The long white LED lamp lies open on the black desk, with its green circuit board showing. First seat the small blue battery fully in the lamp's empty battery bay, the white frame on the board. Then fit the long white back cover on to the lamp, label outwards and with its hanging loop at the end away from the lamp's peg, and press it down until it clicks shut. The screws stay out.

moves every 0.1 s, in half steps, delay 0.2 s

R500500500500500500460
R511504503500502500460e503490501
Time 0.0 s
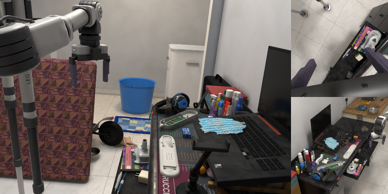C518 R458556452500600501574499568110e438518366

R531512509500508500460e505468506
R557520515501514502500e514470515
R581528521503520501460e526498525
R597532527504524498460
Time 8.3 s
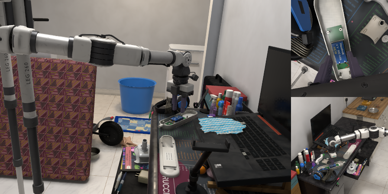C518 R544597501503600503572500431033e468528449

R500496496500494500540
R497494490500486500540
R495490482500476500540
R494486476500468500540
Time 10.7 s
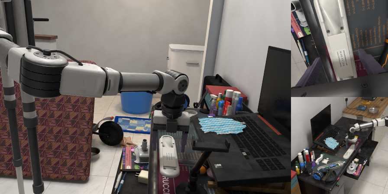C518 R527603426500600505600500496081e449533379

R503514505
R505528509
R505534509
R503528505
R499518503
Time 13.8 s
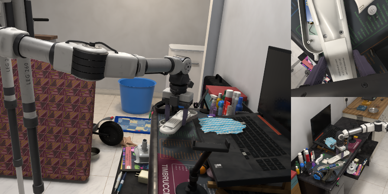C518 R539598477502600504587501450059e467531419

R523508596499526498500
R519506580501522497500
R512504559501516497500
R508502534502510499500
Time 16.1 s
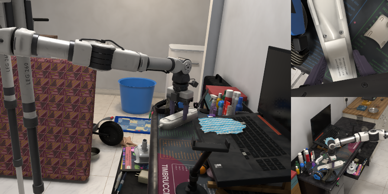C518 R544605501503600503572500431059e466532453

hold
hold
hold
R500504500
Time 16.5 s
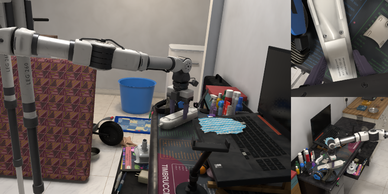C518 R544604501503600503572500431059e466532453

R500508500500498500515
hold
R500502500500500500500
hold
hold
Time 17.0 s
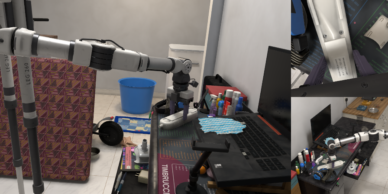C518 R544605501503600503573500432062e466532453

hold
R500496500
R498482501
R498462501
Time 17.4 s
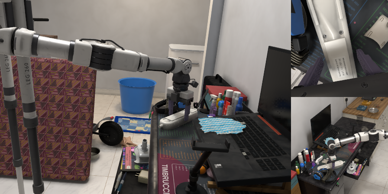C518 R544605501503600503573500431074e466532453

R491434496
R482414491
R469412484
R460420483500500500516
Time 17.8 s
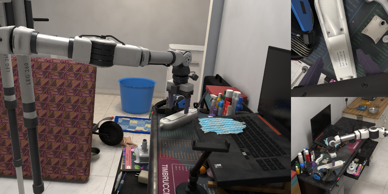C518 R542592501503600503573500431074e468526445

R464438483
R474460489499500503500
R486480494
R495494498
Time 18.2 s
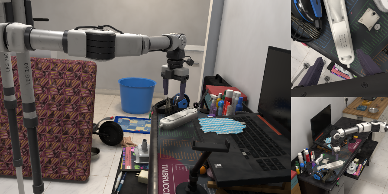C518 R536579498504600503573499431077e469521434

hold
hold
hold
hold
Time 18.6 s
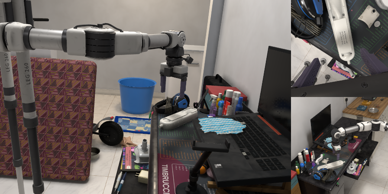C518 R535577498503600503573500431090e469520432

hold
hold
hold
hold
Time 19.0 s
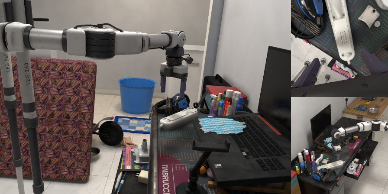C518 R535577498503600503573500431090e469520432

hold
hold
hold
hold
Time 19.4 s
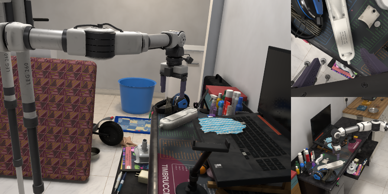C518 R535577498503600503573500431090e469520432

done
